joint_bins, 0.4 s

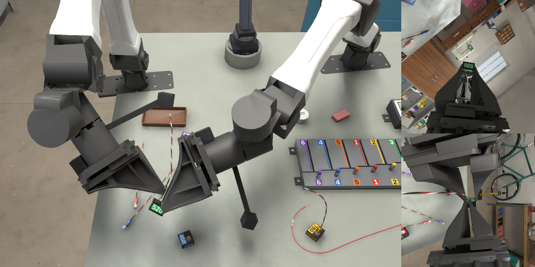R joints -11 5 110 27 56 76, 476 -248 161, 61 45 -65, 71 7 70, 6. L joints 46 49 68 -14 60 -57, 502 -236 141, 22 -96 -20, 66 -1 75, 24. Camera 786 -217 692, -61 8 -79, 13 99 -1

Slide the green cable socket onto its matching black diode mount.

127 129 128 125 125 132 0 128 128 128 126 131 135 47
